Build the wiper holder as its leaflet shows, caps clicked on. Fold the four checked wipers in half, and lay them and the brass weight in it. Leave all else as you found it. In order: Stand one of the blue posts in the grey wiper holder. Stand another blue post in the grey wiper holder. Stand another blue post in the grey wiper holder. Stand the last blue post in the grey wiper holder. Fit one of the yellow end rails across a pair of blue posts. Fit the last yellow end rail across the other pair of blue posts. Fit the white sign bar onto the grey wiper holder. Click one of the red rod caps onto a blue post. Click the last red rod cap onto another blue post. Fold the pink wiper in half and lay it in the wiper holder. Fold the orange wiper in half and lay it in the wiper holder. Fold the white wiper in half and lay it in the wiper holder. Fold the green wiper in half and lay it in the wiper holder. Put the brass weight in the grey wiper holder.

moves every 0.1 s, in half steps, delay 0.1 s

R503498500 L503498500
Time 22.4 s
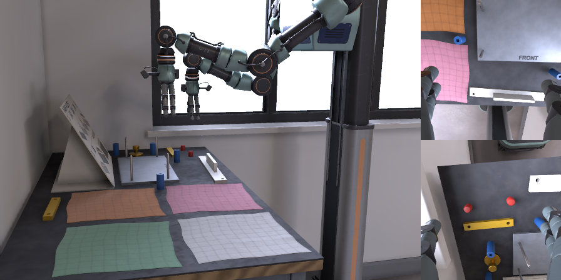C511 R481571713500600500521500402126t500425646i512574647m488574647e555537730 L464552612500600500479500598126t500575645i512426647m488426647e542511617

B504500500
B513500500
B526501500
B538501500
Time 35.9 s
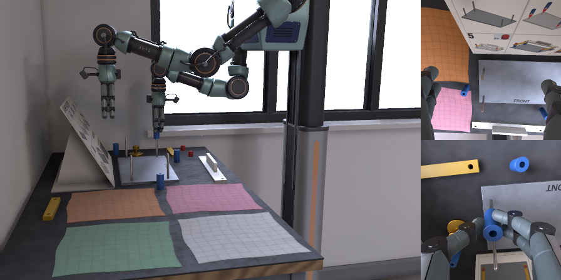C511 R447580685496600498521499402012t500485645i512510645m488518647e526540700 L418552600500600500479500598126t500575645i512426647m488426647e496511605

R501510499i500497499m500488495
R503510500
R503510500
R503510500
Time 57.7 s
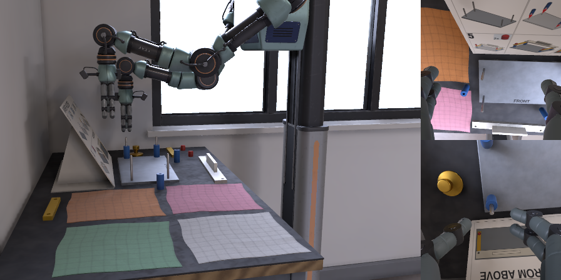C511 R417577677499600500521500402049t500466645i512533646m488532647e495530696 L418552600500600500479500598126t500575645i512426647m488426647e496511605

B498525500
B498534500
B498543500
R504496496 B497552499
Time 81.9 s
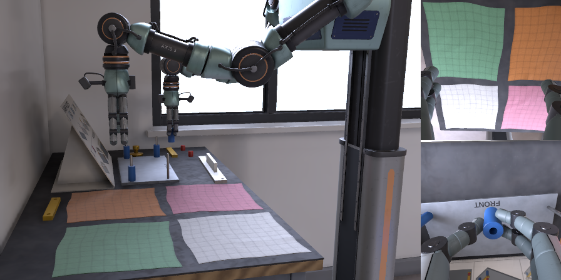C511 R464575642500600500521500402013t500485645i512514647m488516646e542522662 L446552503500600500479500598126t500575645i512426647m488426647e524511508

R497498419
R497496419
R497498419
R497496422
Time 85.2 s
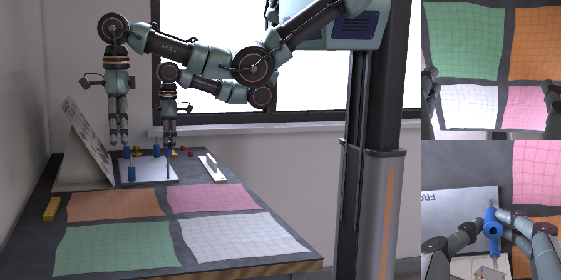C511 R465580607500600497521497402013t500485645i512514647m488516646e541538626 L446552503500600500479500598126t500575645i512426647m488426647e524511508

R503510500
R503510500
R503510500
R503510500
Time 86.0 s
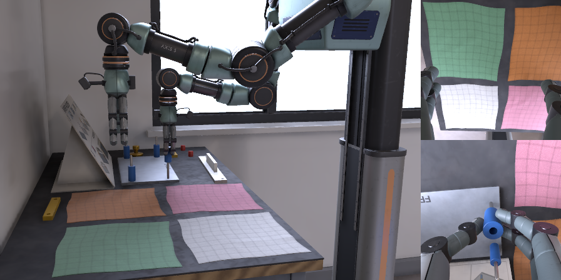C511 R465585607500600497521497402013t500485645i512514647m488516646e542538625 L446552503500600500479500598126t500575645i512426647m488426647e524511508

R503512500
R503510500
R503510500
R503510500
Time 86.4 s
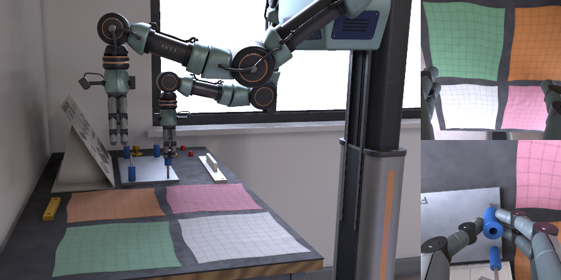C511 R465587607500600497521497402013t500485645i512514647m488516646e543538625 L446552503500600500479500598126t500575645i512426647m488426647e524511508

R503510500
R503510500
R503510500
R504510501
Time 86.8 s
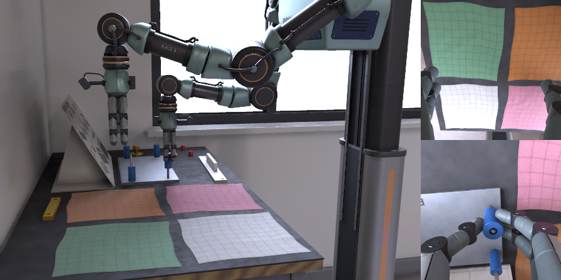C511 R465590607500600497521497402013t500485645i512514647m488516646e543539625 L446552503500600500479500598126t500575645i512426647m488426647e524511508

R503510500
R503510500
R503510500
R504510501
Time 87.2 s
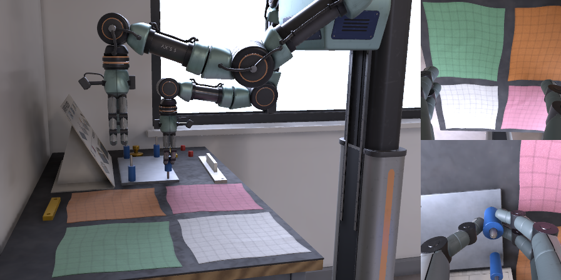C511 R465592607500600497521497402013t500485645i512514647m488516646e543539624 L446552503500600500479500598126t500575645i512426647m488426647e524511508

R503510500
R503510500
R503510500
R503510500
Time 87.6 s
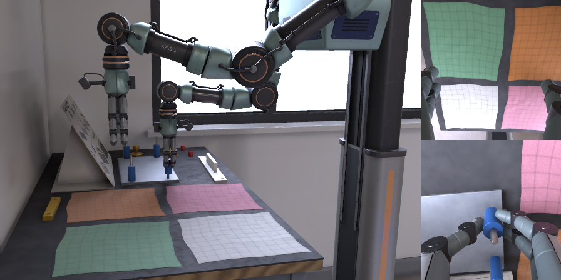C511 R465595607500600497521497402013t500485645i512514647m488516646e544539624 L446552503500600500479500598126t500575645i512426647m488426647e524511508

R504512498
R504510498
R503510500
R503510500
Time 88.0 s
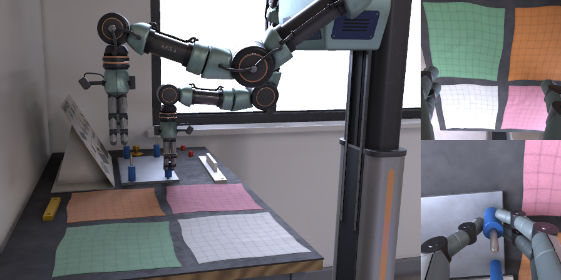C511 R465598607500600497521497402013t500485645i512514647m488516646e544539623 L446552503500600500479500598126t500575645i512426647m488426647e524511508

R503510500
R503510500
hold
R503498500
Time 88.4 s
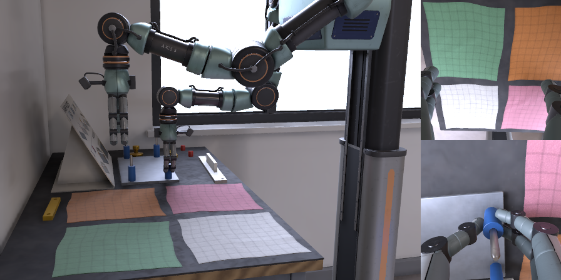C511 R465599607500600497521497402013t500485645i512514647m488516646e544539623 L446552503500600500479500598126t500575645i512426647m488426647e524511508

hold
R503498500
hold
hold
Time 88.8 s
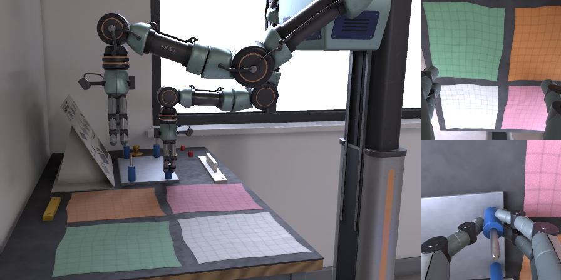C511 R465599607500600497521497402013t500485645i512514647m488516646e544539623 L446552503500600500479500598126t500575645i512426647m488426647e524511508

hold
Rt500508498i500493498m500493498 L508504491500506500500t500492500i500509500m500509500
Rt500499500i500499500m500499500 L512510481500512500500t500488500i500512500m500512500
Rt500499500i500501500m500501500 L517518469500518500500t500489500i500511500m500511500
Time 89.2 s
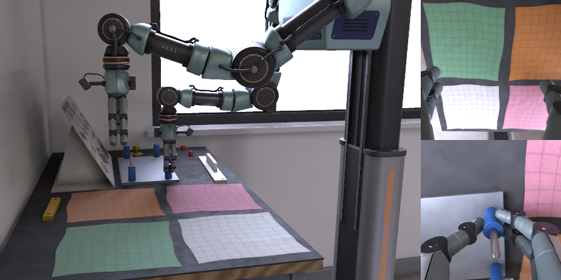C511 R465599607500600497521497402014t500484645i512514647m488516647e544539623 L446552502500600500482500598123t500571646i512431647m488431647e524511508

Rt500498500i500503500m500503500 L520524462500522500500t500491500i500511500m500511500
Rt500497500i500504500m500504500 L523528456500526500500t500493500i500511500m500511500
Rt500492500i500510500m500508500 L524530455500530500500t500494500i500511500m500511500
R503498500t500485500i500516500m500515500 L524530452500530500500t500494500i500511500m500511500
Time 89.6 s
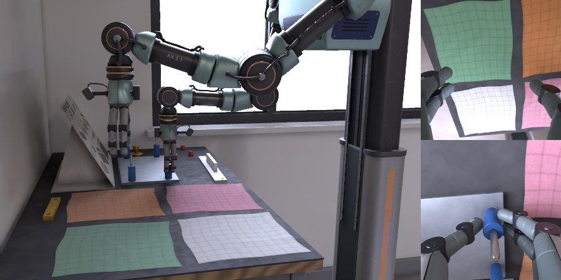C511 R465599607500600497521497402021t500481646i512518647m488519647e544539623 L450558495500600500498500600096t500559646i512445647m488445647e527515504

Rm500512500 L525532450500530500500t500494500i500511500m500511500
R501490499 L525532450501530501500t500493500i500511500m500511500
R501482499 L525532450500530500500t500492500i500511500m500511500
R501474499 L524532452500530500500t500491500i500511500m500511500
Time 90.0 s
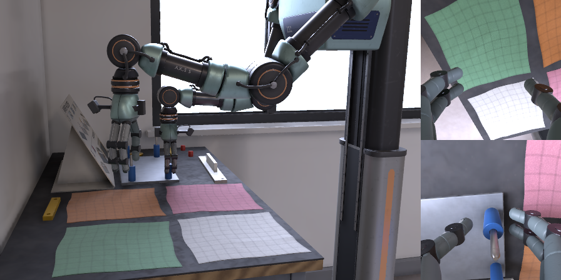C511 R465598607500600497521497402048t500467646i512532647m488532647e544539623 L455565485500600500520500598076t500552646i512458647m488458647e532520498

R503468500 L524530452499530501500t500491500i500505500m500505500
R501464501 L526530453499530501500t500491500i500504500m500504500
R501460501i500499500 L527532452500530500500t500491500
R501460501503500500500 L525532450500530500500t500498499i500504499m500504499
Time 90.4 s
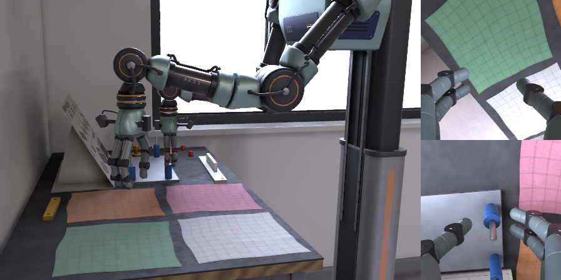C511 R465592607500600497521497402049t500467646i512533647m488532647e544539624 L459571475500600500540500592058t500541646i512465647m488465647e536524491

R500460500 L525532450500530500500t500488498i500512498m500512498
R501460499 L524532452500530500500t500498500i500502500m500502500
R503460500 L526532453500530500500t500488498i500506499m500506499
R503458500 L526530453501532501500t500501501i500494501m500494501
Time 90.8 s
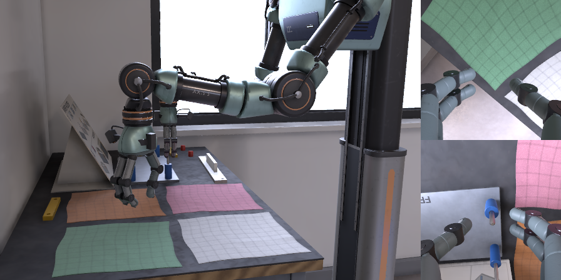C511 R465584606500600498521499402048t500467646i512532647m488532647e543538625 L464578465500600500559500581044t500533645i512472646m488472646e541526484

R501460501501500501500 L526530453500530500500
R501462501 L524530455500528500500
R503466500501500499500 L520526459500526500500
R501472499 L516520466499520501500t500501500
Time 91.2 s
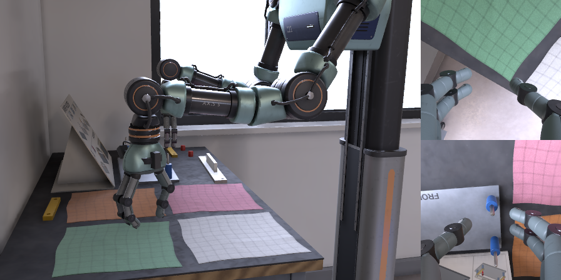C511 R465576607499600499521499402048t500467646i512532647m488532647e541538625 L469585455500600500575500567049t500533646i512467647m488467647e545527478

R500480500 L513514477499516501500
R501488501 L508508488
L505500497
hold
